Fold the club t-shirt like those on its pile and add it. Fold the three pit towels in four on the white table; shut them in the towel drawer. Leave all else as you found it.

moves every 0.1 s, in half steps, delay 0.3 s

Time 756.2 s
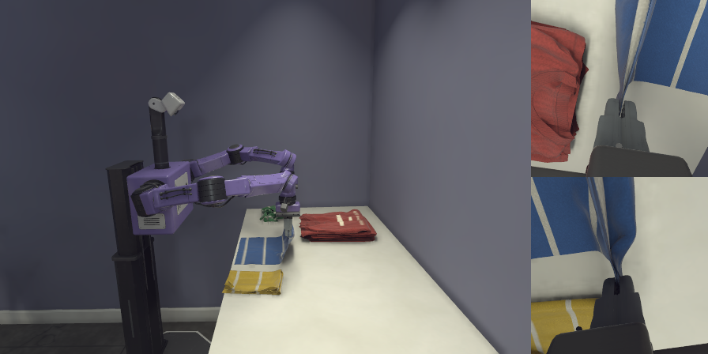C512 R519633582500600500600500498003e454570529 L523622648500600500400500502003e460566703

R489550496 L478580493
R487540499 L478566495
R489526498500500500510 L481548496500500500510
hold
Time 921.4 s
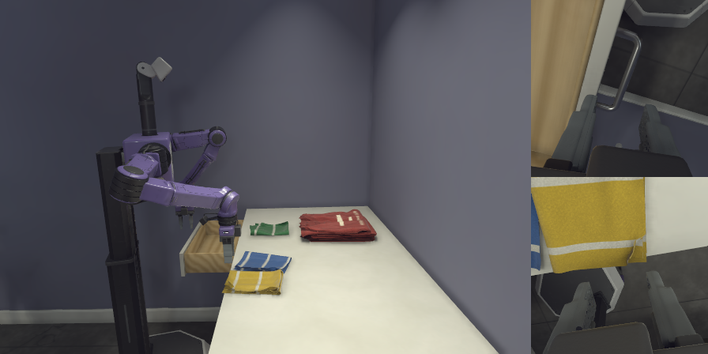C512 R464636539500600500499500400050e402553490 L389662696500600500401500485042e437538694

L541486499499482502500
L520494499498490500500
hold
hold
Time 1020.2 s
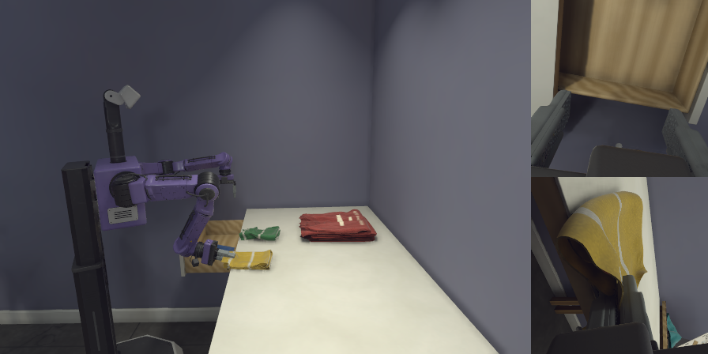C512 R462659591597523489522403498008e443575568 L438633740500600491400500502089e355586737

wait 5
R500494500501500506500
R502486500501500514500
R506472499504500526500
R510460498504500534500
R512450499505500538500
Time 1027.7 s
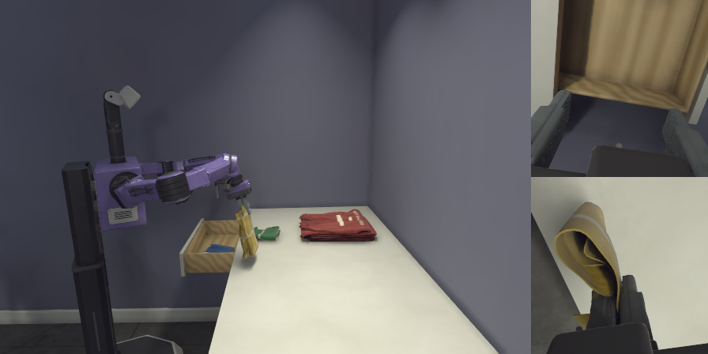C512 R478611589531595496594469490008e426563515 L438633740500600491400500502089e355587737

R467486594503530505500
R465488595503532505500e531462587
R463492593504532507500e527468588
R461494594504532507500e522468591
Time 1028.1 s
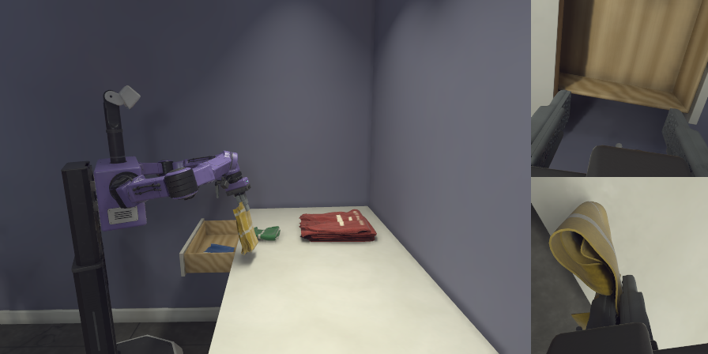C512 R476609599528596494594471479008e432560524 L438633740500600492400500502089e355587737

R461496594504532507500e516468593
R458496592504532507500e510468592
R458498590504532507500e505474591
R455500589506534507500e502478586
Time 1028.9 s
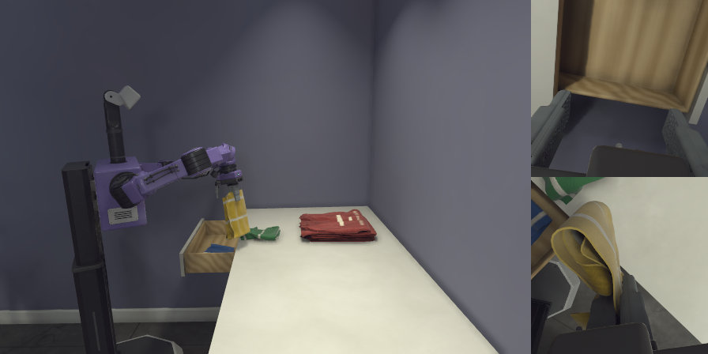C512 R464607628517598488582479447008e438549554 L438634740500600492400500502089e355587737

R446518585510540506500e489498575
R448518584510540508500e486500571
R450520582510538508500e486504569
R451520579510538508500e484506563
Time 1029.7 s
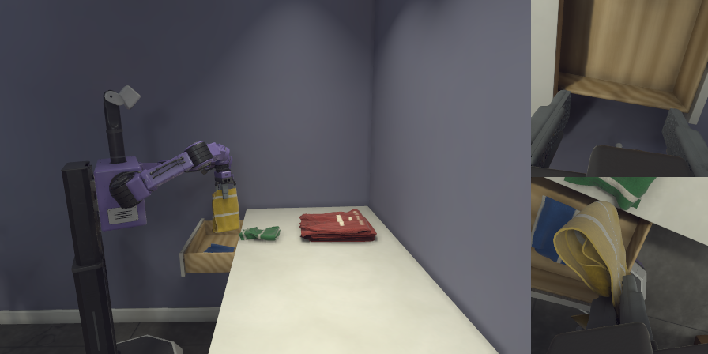C512 R446612659505600493549492413008e434547580 L438633740500600492400500502089e355587737

R462528589511530502500
R462532591511530502500
R464534591511532502500e468538571
R467536586511534502500e467542568
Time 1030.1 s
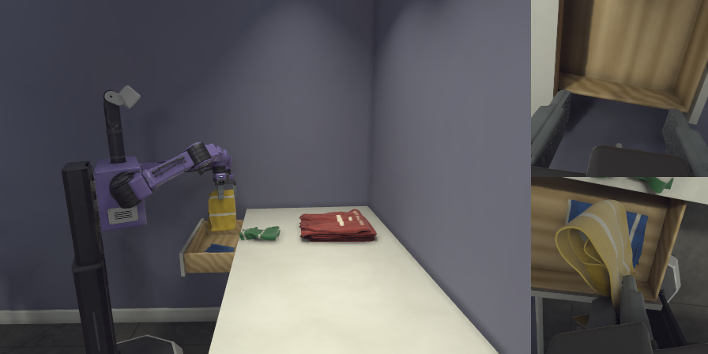C512 R439616672501600497530497405008e431549591 L438633740500600492400500502089e355587737

R474538580511536502500e467544559
R482546572512530499500e469544553
R491558568512520499500
R497562556512510499500
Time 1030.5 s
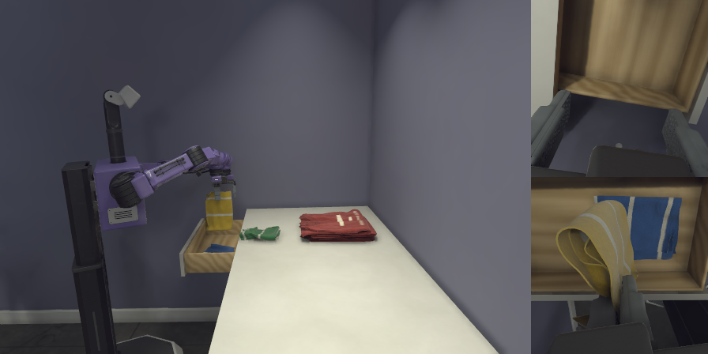C512 R433622687500600502512502401008e425555604 L438633740500600492400500502089e355587737

R501556539510504500500
R501540522508500500500
R502522508506500499500
hold
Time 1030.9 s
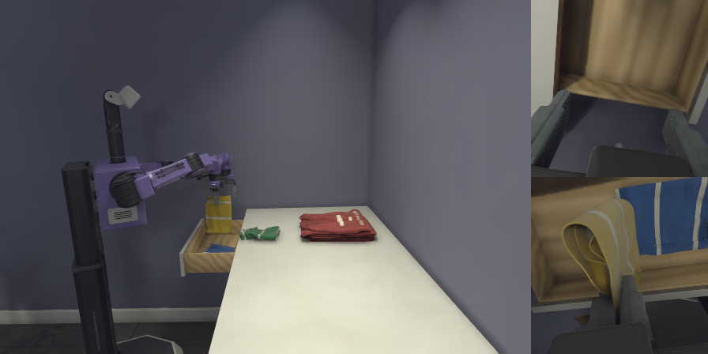C512 R431631699500600508498508400008e419563612 L438633740500600492400500502089e355587737

hold
hold
hold
hold
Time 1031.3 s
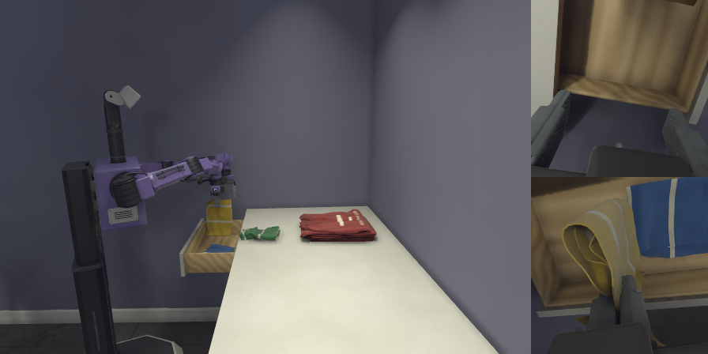C512 R431636702500599512498512401008e419566614 L438633740500600491400500502089e355587737

hold
hold
hold
hold
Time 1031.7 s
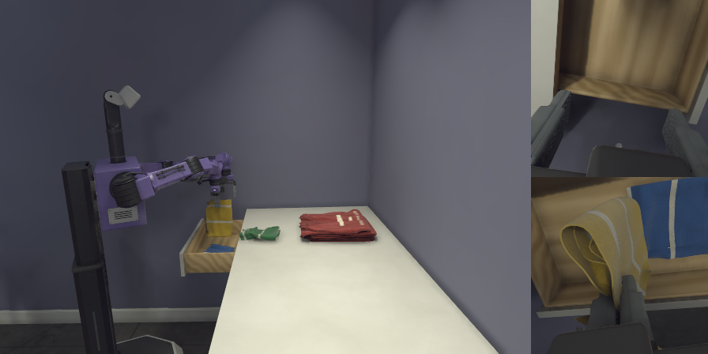C512 R431636702500599512498512401008e419566613 L438634740500600491400500502089e355587737

hold
hold
hold
hold
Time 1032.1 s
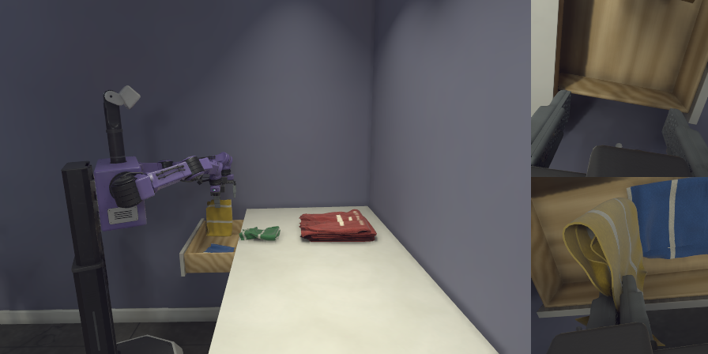C512 R431636702500599512498512401008e419566613 L438633740500600491400500502089e355587737

hold
hold
hold
hold
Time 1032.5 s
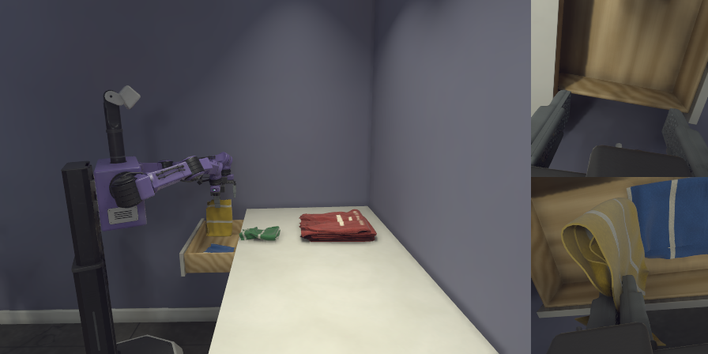C512 R431636702500599512498512401008e419566613 L438633740500600491400500502089e355587737

hold
hold
hold
hold
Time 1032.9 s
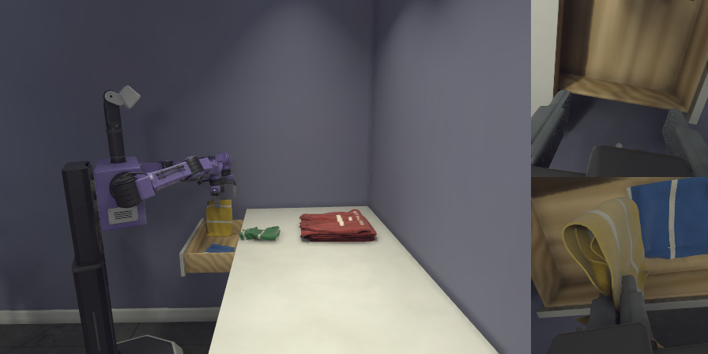C512 R431636702500599512498512401008e419566613 L438633740500600491400500502089e355587737

hold
hold
hold
hold
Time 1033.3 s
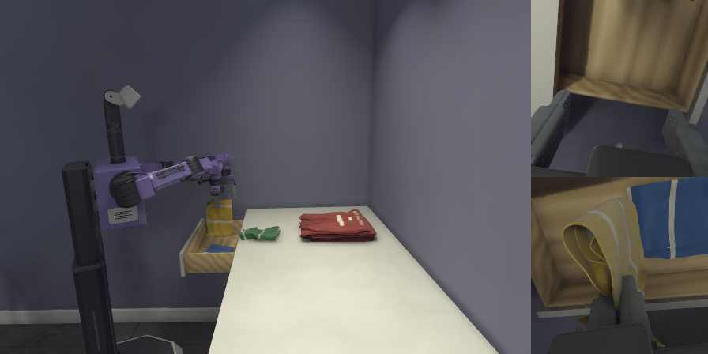C512 R431636702500599512498512401008e419566613 L438633740500600491400500502089e355587737

hold
hold
hold
hold
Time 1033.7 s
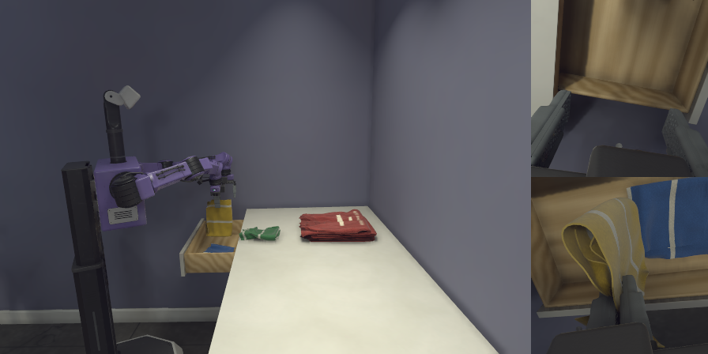C512 R431636702500599512498512401008e419566613 L438633740500600491400500502089e355587737

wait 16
R502508500
R501518498498500500500
R503532495
R502542491496500501500
R501544485494500499500
R501544477494500499500
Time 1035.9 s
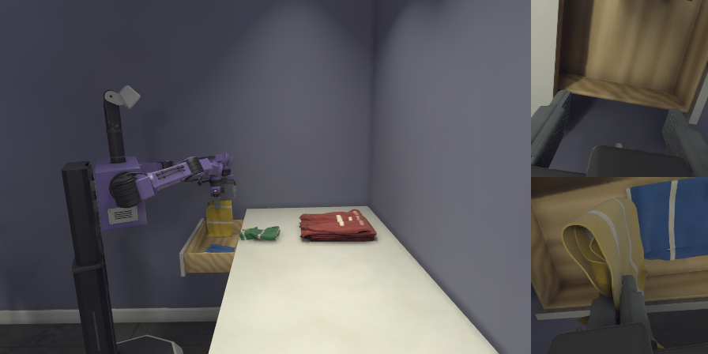C512 R431638702500599511498511401008e419566614 L438633740500600491400500502089e355587737

R499542471494500499500
R500540467494500499500e519514483
R500540465e521512485
R500540465496500501500
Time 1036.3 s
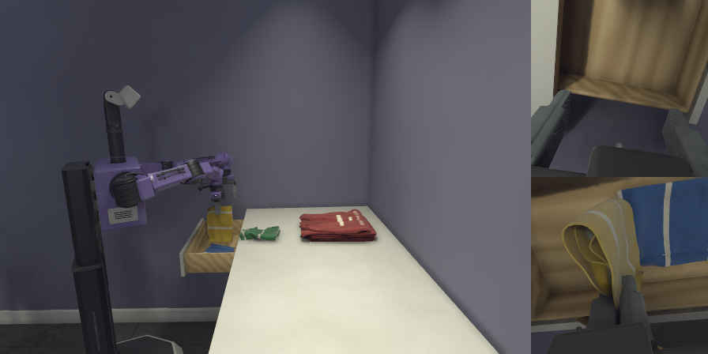C512 R431645699500600508498508400008e419569614 L438634740500600491400500502089e355587737

R498538466496500501500
R498538466496502501500
R497536464
R499536463
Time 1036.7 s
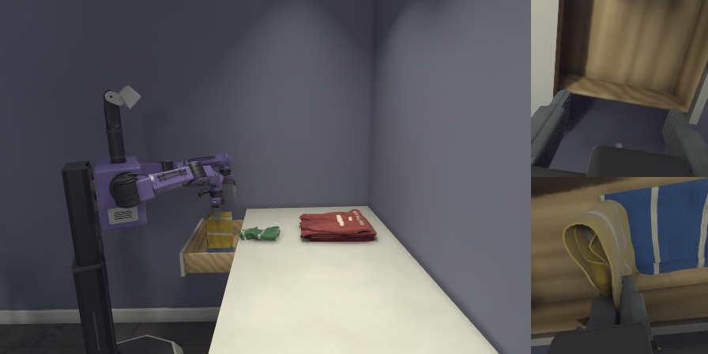C512 R431652693500600506498506400008e422571611 L438634740500600491400500502089e355587737

R499534463498500500500
R501536461
R499536461496500501500
R499536461e517508477
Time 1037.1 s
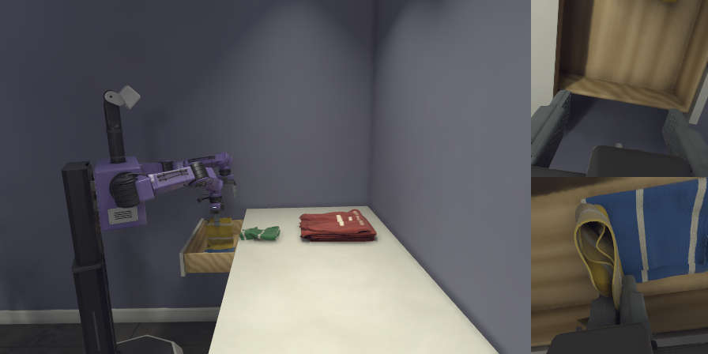C512 R431658688500600504498504400008e425571608 L438633740500600491400500502089e355587737

R499534463e516510482
R499534463498500500500e516508480
R499534463e514504480
R497536462e514508482
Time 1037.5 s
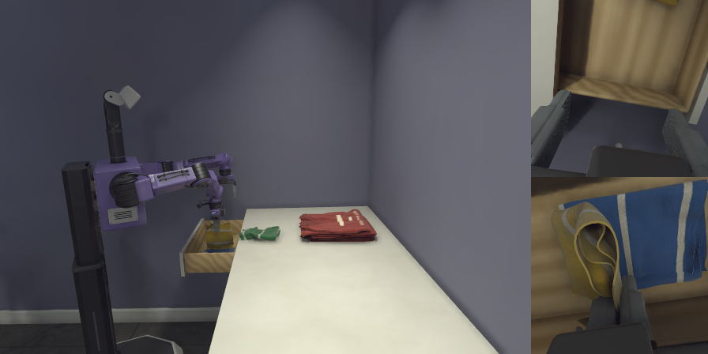C512 R431664681500600503498503400008e427572605 L438633740500600491400500502089e355587737

R499534463
R499534463
R499534463502500500500
R499536461
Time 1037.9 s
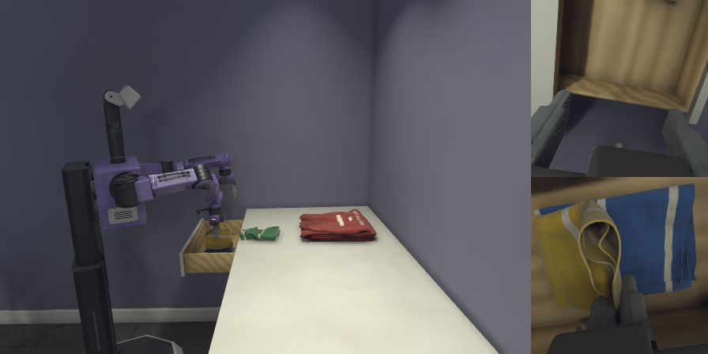C512 R431670675500600502498502400008e430573602 L438633740500600491400500502089e355587737

R499534461504500499500
R499534463504500499500
R497532464508500500500
R498530466508500500500e518508465
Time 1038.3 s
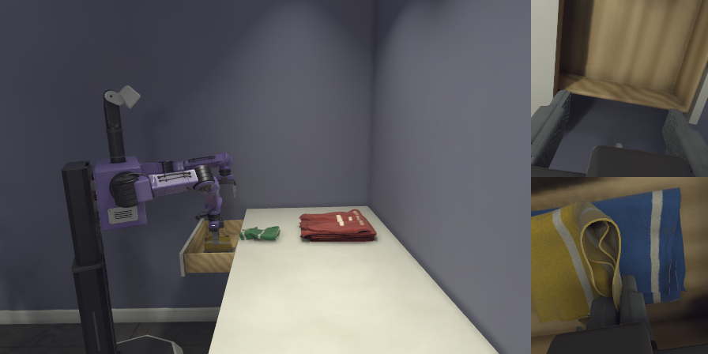C512 R431676669500600503498503400008e432574598 L438633740500600491400500502089e355586737

R499526469510500500500e516506472
R499518478508500500500e512502474
R499510488506500501500
hold
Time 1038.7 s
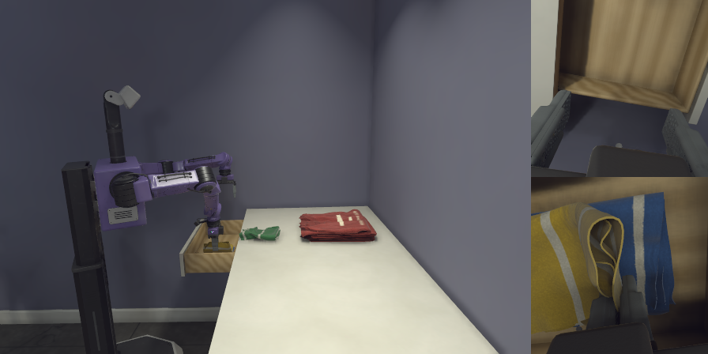C512 R431681663500600507498507400008e435574594 L438634740500600491400500502089e355587737

hold
hold
hold
R501502496502500500500
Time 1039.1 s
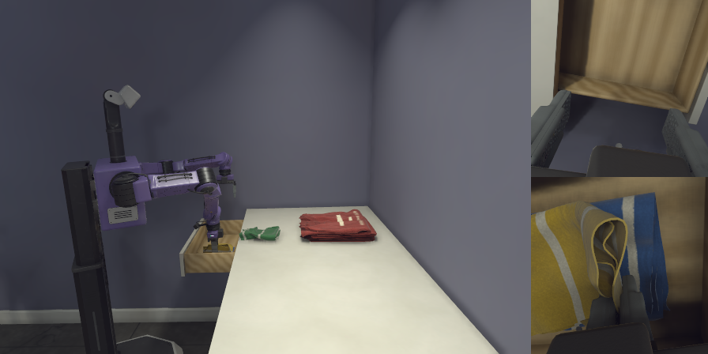C512 R430683661500599510498510401008e436575591 L438633740500600491400500502089e355586737

R501506494506500499500
R502512489510500500500
R499514488515500501500
R501516487516500500500
R499518486516500500500
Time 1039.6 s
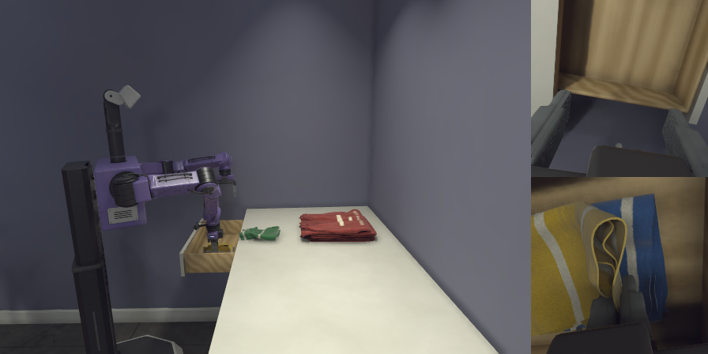C512 R431684660500599511498511401008e437575591 L438634740500600491400500502089e355586737

R499514488514500499500
R498510490510500500500
hold
R500502498
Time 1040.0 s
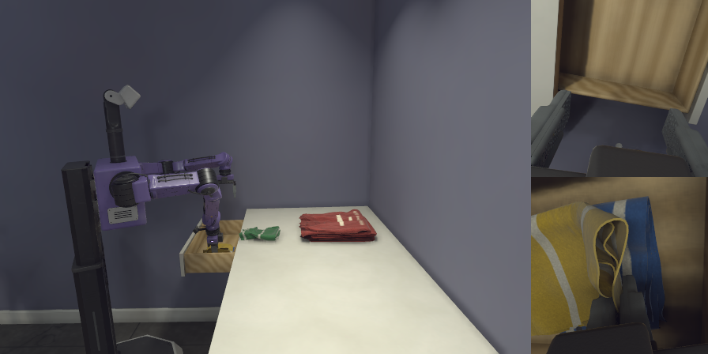C512 R431686658501598520498520402008e438575587 L438633740500600491400500502089e355586737

hold
hold
R500496498500500500516
R501492496500500500523
R501488494
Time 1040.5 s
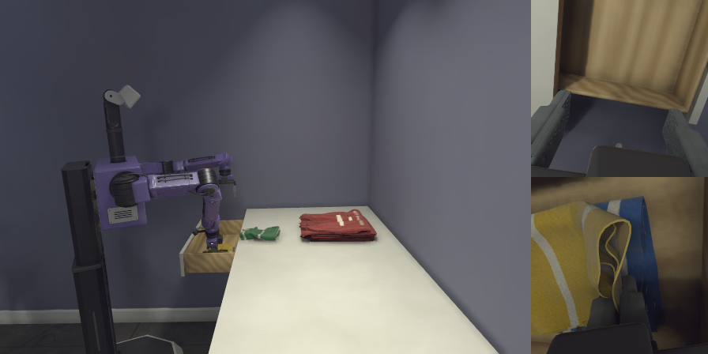C512 R430688657501597524498524403008e439575585 L438633740500600491400500502089e355586737

R500486492500500500505
R498484490
R500482490
R500478490e505488485
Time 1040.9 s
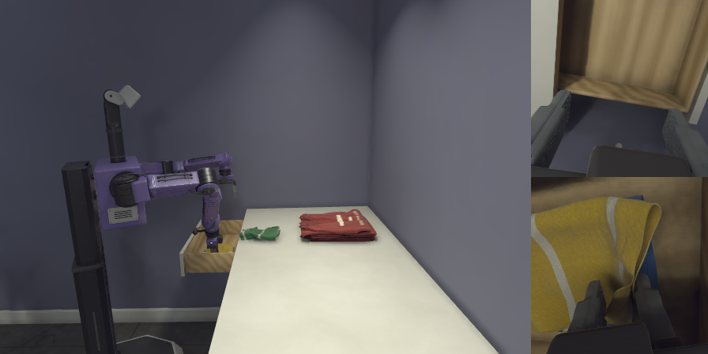C512 R431687657501597524498524403031e439574585 L438633740500600491400500502089e355586737

R499474488498500500503
R499464486496500501500
R501456485494500501503
R501448485
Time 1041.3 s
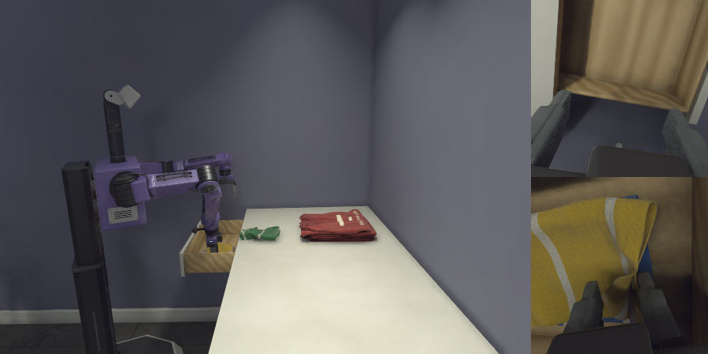C512 R430684655501597524498524403036e440571583 L438634740500600491400500502089e355586737

R499446486494500499504
R499444488494500499500e498462482
R499444488494500499504
R500444490494500501500
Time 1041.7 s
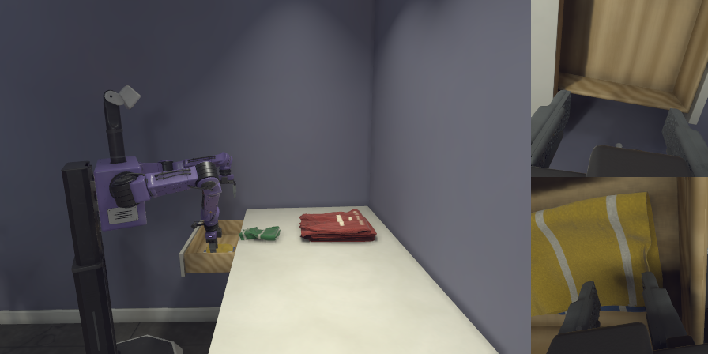C512 R431677653500598522498522402042e440566580 L438633740500600491400500502089e355587737

R500444492494500501504
R498444492
R499446494496500501500e494468485
R499454496e496476484
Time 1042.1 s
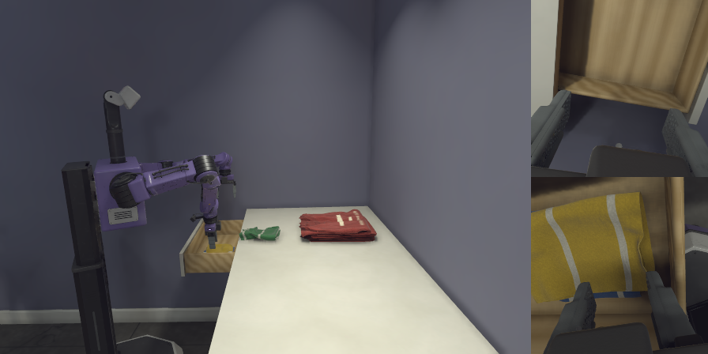C512 R430668651501598519498519402050e439560577 L438634740500600491400500502089e355587737

R501466496496500499500e497484488
Re499492494
hold
R500496500500500500500
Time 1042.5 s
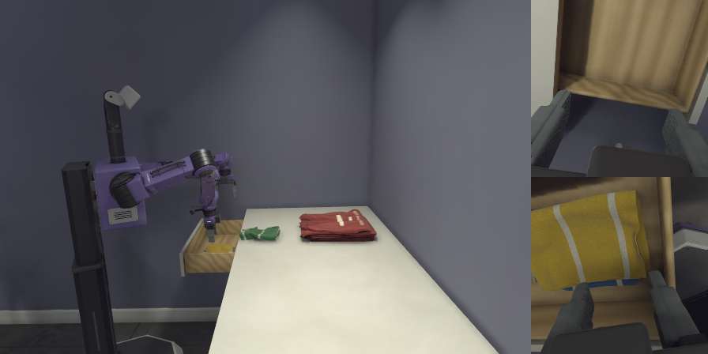C512 R430659650500599517498517401054e438554574 L438633740500600491400500502089e355587737

hold
hold
hold
R502492491498494500500 L505500488500492500500
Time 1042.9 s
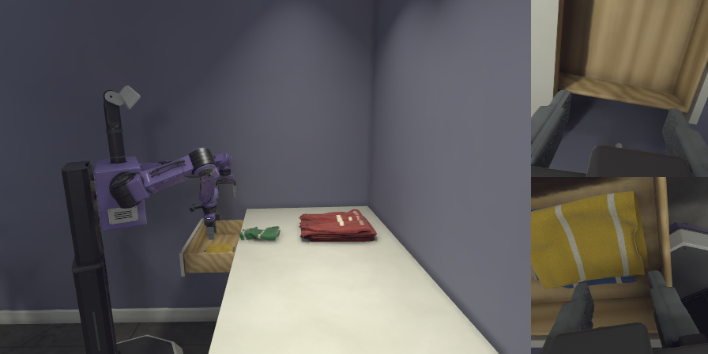C512 R430656650501599515498515401054e438553574 L438633740500600491400500502089e355587737

R504482481496486499500 L511500477500482500495
R507468468494476499500 L519500458500470500500
R511460458493470497500 L524500447500462500495
R516456453491466498500 L528500438498456500500
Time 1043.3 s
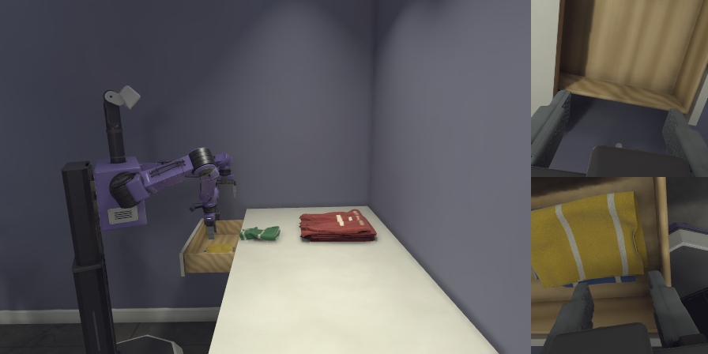C512 R430656649500599515499515401054e438553573 L438634740500600491400500501089e355587737

R518456453491464498500 L530500435498454499497
R519458452491464498500e498488449 L530500435498452499500e522498489
R521460452491464498500e498494449 L530502437500452498497e523500486
R524464453489464496500e497496453 L530502435500454500500e524500482
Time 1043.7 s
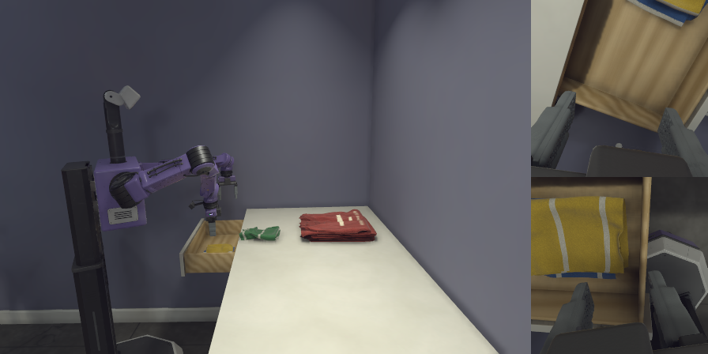C512 R432649642499599511517511402054e438550567 L442634731502600491403500478077e357586736

R524466453489464496500 L530502435500454500496e526500481
R526470455489462498500 L530502435498454500500e526496481
R527476457491462498500 L528504436498452499500e528498481
R529482458496462493500 L526506438498454499500e526498481
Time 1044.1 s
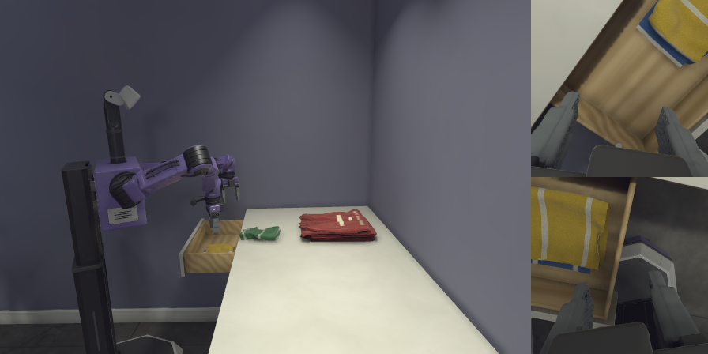C512 R436643634499600506537506407054e438548558 L447634720505600492412500452070e361585734

R532484462501462487500 L526506438497456497496
R532486463506462482500 L527510440499456496500
R535486467510460481500 L527514440499456496500
R536486469511460479500 L525518441499456496500
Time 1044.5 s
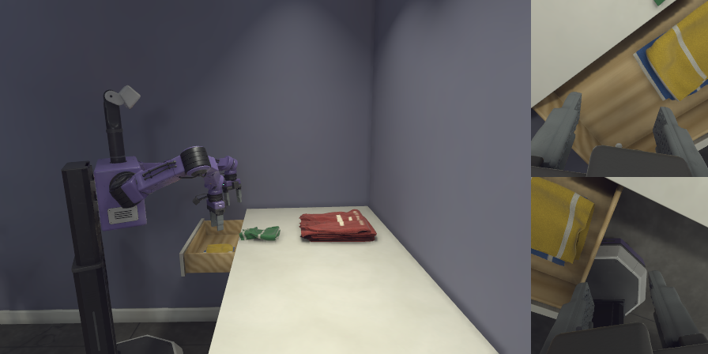C512 R441638627501600502557501418054e437548551 L452635709507599493428500430066e366585731

R540488470511460479500e487526427 L525522441497458497495
R542488469511460479500 L524526439497458497500
R542490469512460481500 L525530441499458496500e528512471
R544490471512460481500 L524532439499458496500e528514469
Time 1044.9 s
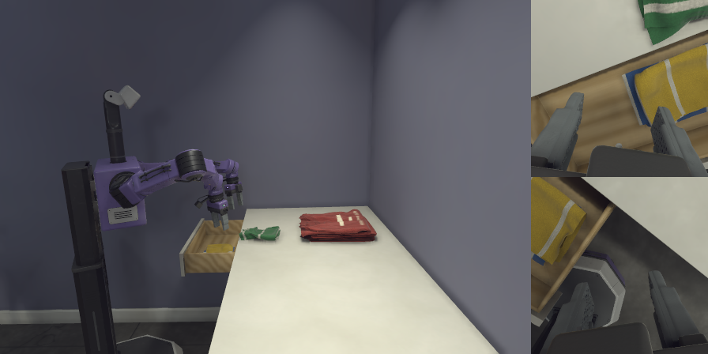C512 R447636622511599509574498433054e436549541 L457637699511599494449501414061e370584727

R544492471512460481503 L525536441499456496496
R547494472513460478500 L523538441499456494500
R545494473511460479500 L523538443497458495500
R540496478510466483500 L518532453497466497500
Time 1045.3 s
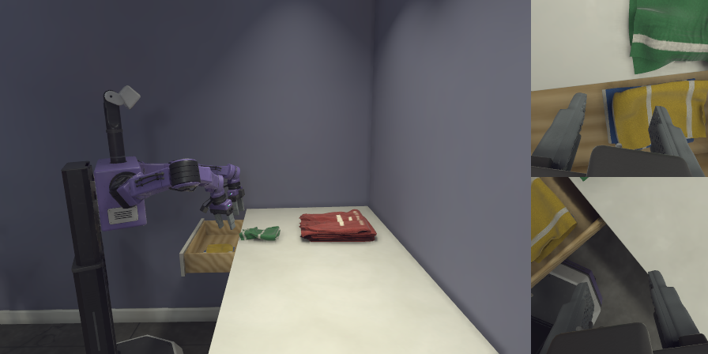C512 R454634617519596519587493452054e433555528 L461642689514599497471501404057e374585722

R529496485507476488500 L514524464500476498500
R519498491504486493500 L508514480500486498500
R507500496 L504506491
hold
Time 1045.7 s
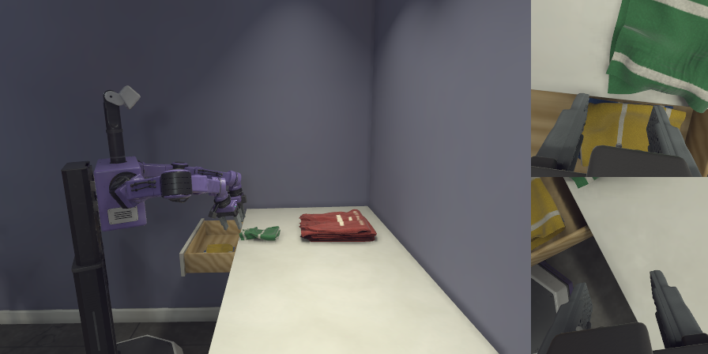C512 R461634612523592531595486471057e428561518 L464648680516599499494500400057e379587717

hold
hold
hold
L501494504502508500500e500504500
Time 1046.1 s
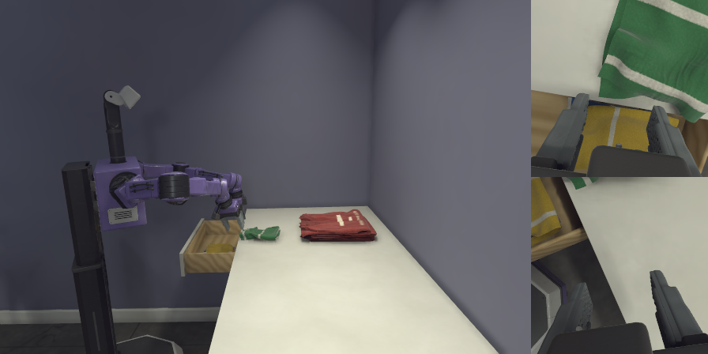C512 R463633612524591533595484475057e427562516 L465650679517598500498500400057e380587715

L500486510504518499500e495502505
L503474520508530498500e490498511
L503468530509538496500
L505466538509544496500
L508466541510546498500
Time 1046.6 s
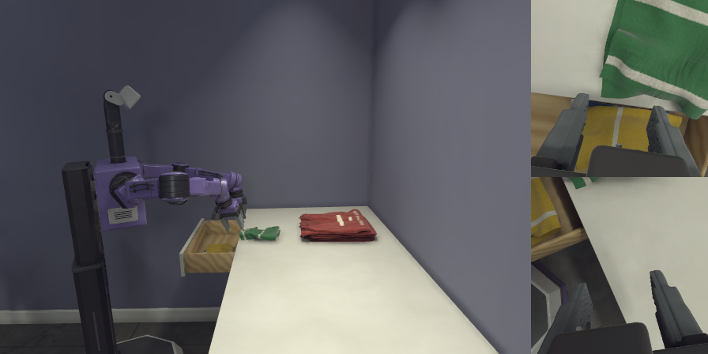C512 R463633612524591533595484475057e427562516 L465648679518598500492501400057e380587715

L509468545512548497500
L510470549512548497500e487494515
L510474551511548495500e487500515
L510478551509546496500e485500516
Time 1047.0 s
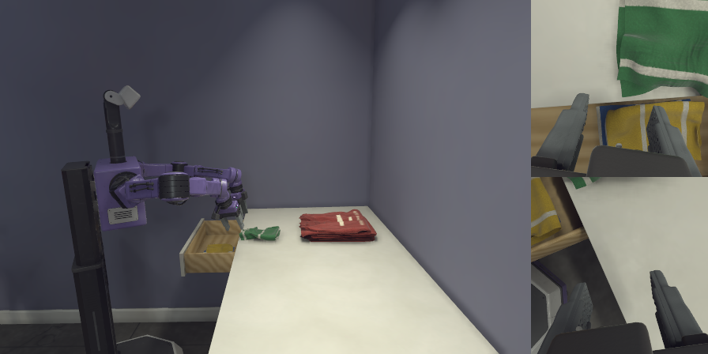C512 R463634612524591533595484475057e427562516 L466643685520598501468507406057e378586718

L510482549509546494500e487502515
L511486547507546494500e487506513
L511488545506548492500
L511490545506548492500
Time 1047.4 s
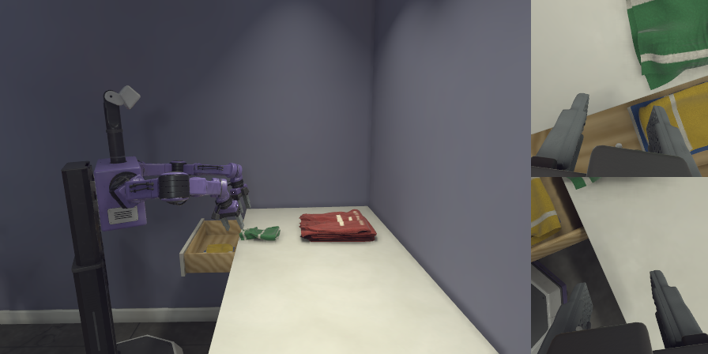C512 R463633612524591533595484475057e427562516 L468639694522597501443514419057e377585720

L512490549506548492500
L514488550506548492500
L514488552506548492500
L515490554506548492500e498510500
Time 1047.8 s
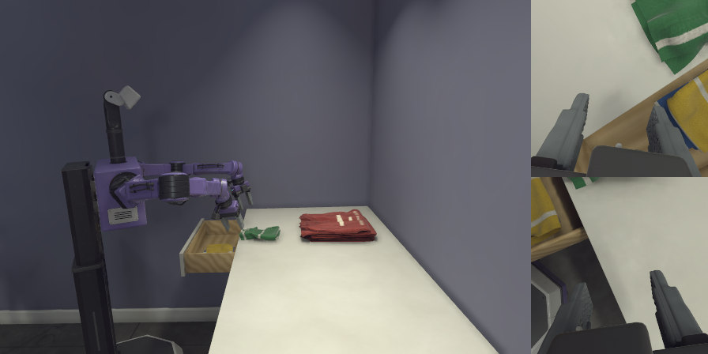C512 R463634612524591533595484475057e427562516 L470637701526597498424519438057e374586723

L515492556504548493500
L516494560504548493500
L517494562506548492500
L516494560506546492500
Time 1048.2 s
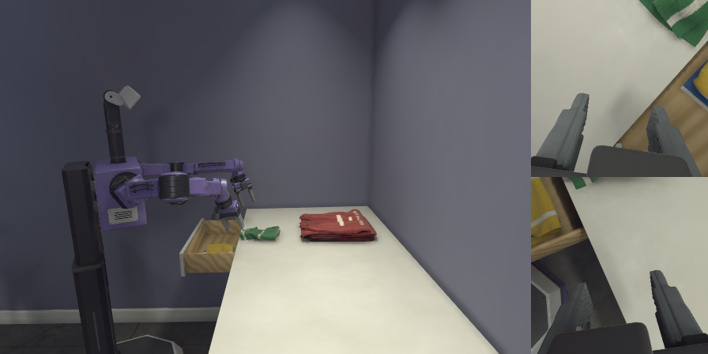C512 R463633612524591533595484475057e427562516 L472634710529596493411524462057e373586724

L514494550504538493500
L511496538505528495500
L506498523503516495500
hold
